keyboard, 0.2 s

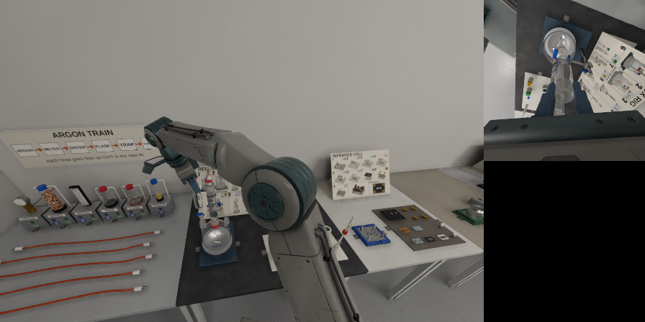R -166 383 440, 23 97 12, -51 1 86, 27. Base. Camera 762, 0 53 85, 100 0 0

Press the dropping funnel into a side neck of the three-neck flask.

> f2 x27
